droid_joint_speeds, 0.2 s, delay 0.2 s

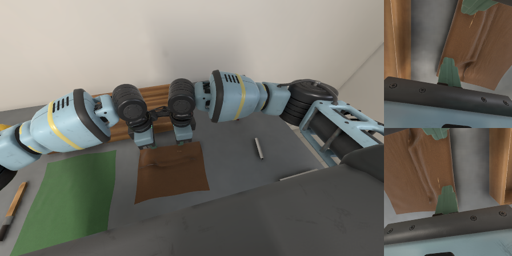R joints 97 24 -85 103 77 -87 -12, 453 -49 51, 1 8 -100, 100 -1 1, 0. L joints 95 23 -82 100 76 -89 -15, 463 48 51, 1 -7 -100, -100 1 -1, 0. Torso joints 451. Base. Head -14 52. Camera 160 -19 499, 60 -15 -78, -25 -97 0

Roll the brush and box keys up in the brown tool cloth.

[-0.01, 0.01, 0.01, -0.01, 0.01, 0.02, -0.03, 1.00, 0.00, -0.01, 0.00, -0.01, -0.01, 0.00, 0.00, 0.98, 0.000, 0.000, 0.000, 0.00, 0.00, 0.00]
